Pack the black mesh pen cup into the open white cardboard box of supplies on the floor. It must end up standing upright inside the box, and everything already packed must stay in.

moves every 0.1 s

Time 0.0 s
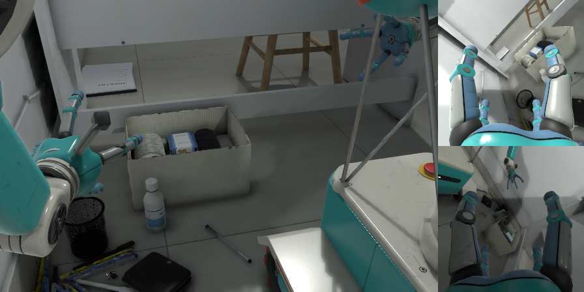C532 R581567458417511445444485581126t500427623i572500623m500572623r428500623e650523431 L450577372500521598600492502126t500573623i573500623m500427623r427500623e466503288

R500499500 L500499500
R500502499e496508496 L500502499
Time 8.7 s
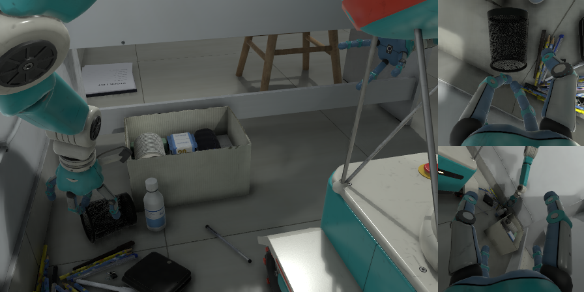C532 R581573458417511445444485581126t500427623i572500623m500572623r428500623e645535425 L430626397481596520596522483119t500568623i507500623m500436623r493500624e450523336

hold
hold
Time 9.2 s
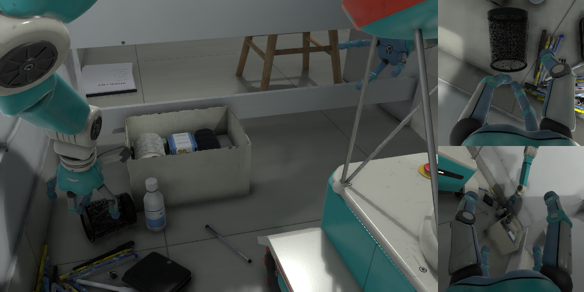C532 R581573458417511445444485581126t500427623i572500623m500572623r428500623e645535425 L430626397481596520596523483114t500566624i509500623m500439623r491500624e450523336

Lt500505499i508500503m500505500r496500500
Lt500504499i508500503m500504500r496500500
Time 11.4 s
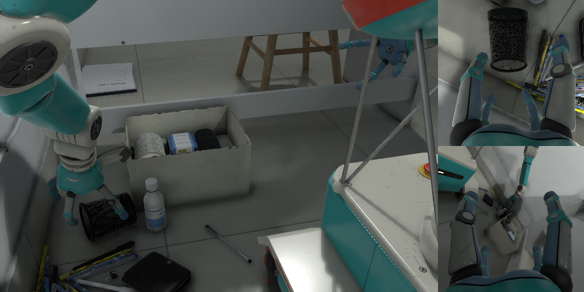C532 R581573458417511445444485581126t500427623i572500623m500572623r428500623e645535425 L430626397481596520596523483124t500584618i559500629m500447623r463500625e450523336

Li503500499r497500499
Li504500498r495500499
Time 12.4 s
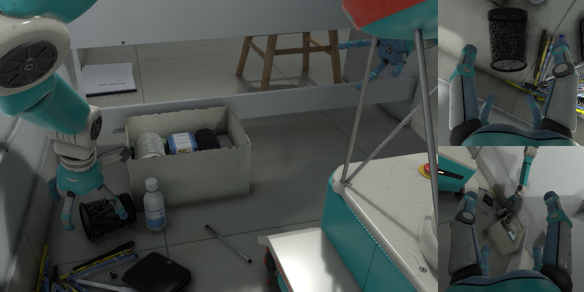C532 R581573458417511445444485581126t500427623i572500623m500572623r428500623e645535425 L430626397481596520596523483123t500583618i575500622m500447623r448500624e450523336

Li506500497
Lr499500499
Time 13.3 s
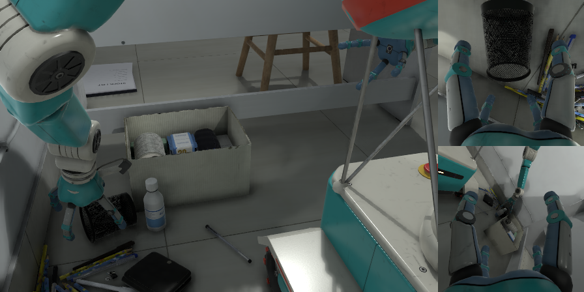C532 R581573458417511445444485581126t500427623i572500623m500572623r428500623e645535425 L428634398481596521596523482122t500582619i581500619m500447623r447500623e454528343

L496519505
L497517505
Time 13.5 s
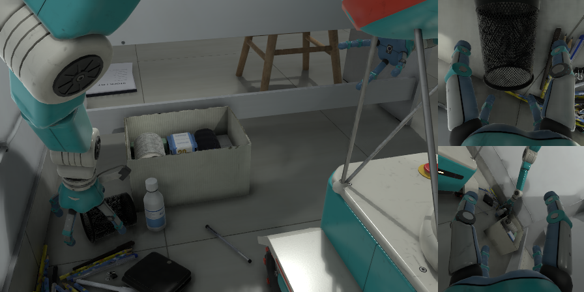C532 R581573458417511445444485581126t500427623i572500623m500572623r428500623e645535425 L427639399481596521596522483122t500582619i581500619m500447623r447500623e457531348

L497514503
L498507502
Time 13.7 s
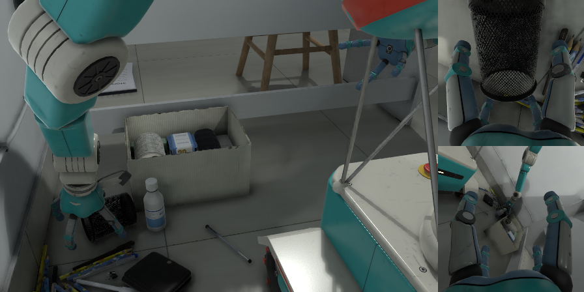C532 R581573458417511445444485581126t500427623i572500623m500572623r428500623e645535425 L427642400481596521596523483122t500582619i581500619m500447623r447500623e460533353

hold
L500499500
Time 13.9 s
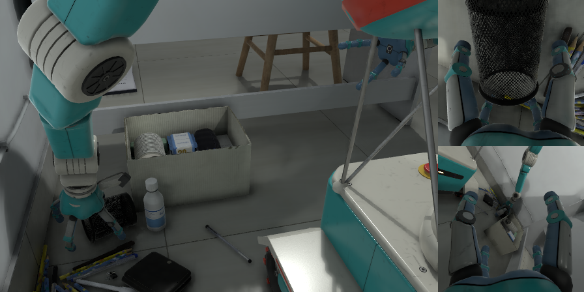C532 R581573458417511445444485581126t500427623i572500623m500572623r428500623e645535425 L426643400481596520596523482122t500582619i581500619m500447623r447500623e460533354

hold
hold
Lt500492504i495500503
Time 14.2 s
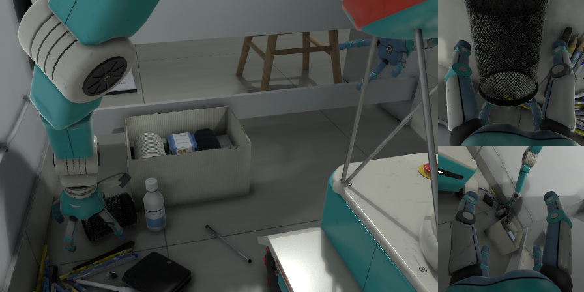C532 R581573458417511445444485581126t500427623i572500623m500572623r428500623e645535425 L426643400481596520596523483122t500582619i581500619m500447623r447500623e460533354

Lt500496501i495500502
Lt500497501i494500503
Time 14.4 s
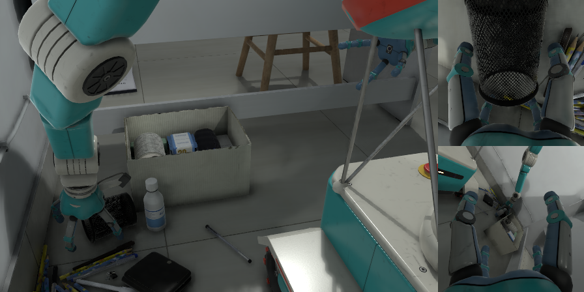C532 R581573458417511445444485581126t500427623i572500623m500572623r428500623e645535425 L426643400481596521596523483117t500577621i577500621m500447623r447500623e460533354

Lt500498500
Lt500496501i496500501
Lt500495501i497500501
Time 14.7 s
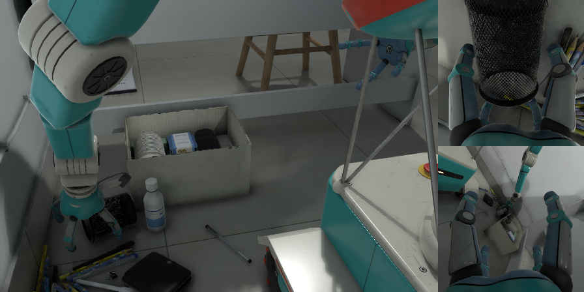C532 R581573458417511445444485581126t500427623i572500623m500572623r428500623e645535425 L426643400481596521596523483115t500576621i575500622m500447623r447500623e460533354

Lt500494501i497500501
Lt500494501i497500501
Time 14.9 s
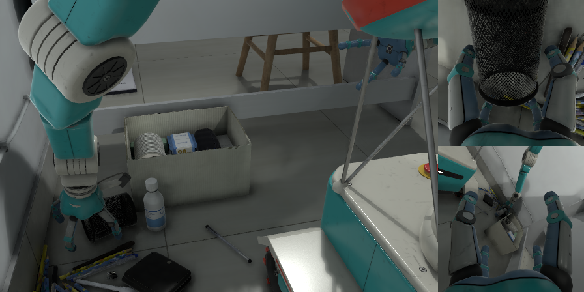C532 R581573458417511445444485581126t500427623i572500623m500572623r428500623e645535425 L426643400481596521596523483112t500572622i573500623m500447623r447500623e460533354

Lt500493501i497500501
Lt500493501
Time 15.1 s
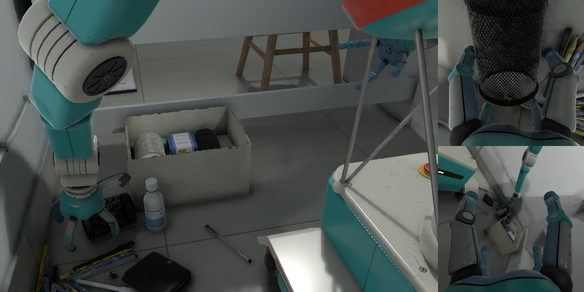C532 R581573458417511445444485581126t500427623i572500623m500572623r428500623e645535425 L426643400481596521596523483108t500568623i571500623m500447623r447500623e460533354

Li498500501
Li498500500
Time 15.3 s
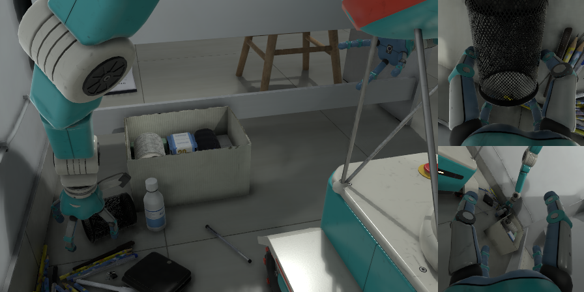C532 R581573458417511445444485581126t500427623i572500623m500572623r428500623e645535425 L426643400481596521596523483104t500564623i570500623m500447623r447500623e460533354

Lt500494501i501500499
Lt500493501i498500500
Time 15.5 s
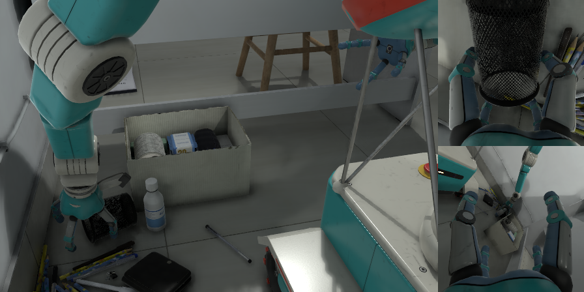C532 R581573458417511445444485581126t500427623i572500623m500572623r428500623e645535425 L426643400481596521596523483102t500562623i569500624m500447623r447500623e460533354

Li497500501
Lt500495500i495500501
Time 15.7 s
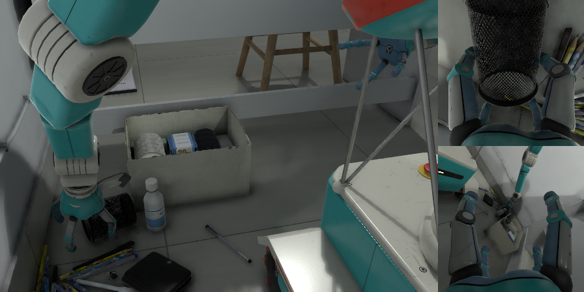C532 R581573458417511445444485581126t500427623i572500623m500572623r428500623e645535425 L426643400481596520596523483098t500558624i569500623m500447623r447500623e460533354

Lt500495500i494500502
Lt500495500
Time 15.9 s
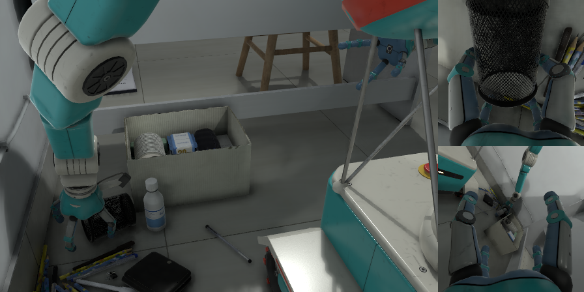C532 R581573458417511445444485581126t500427623i572500623m500572623r428500623e645535425 L426643400481596520596523483097t500557624i568500623m500447623r447500623e460533354

Lt500494500
Lt500493500
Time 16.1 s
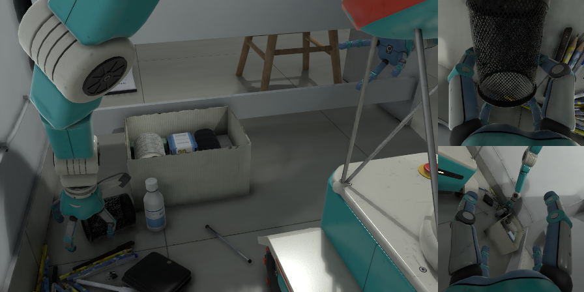C532 R581573458417511445444485581126t500427623i572500623m500572623r428500623e645535425 L426643400481596520596523483096t500556624i569500623m500447623r447500623e460533354

Lt500493500
Lt500492500
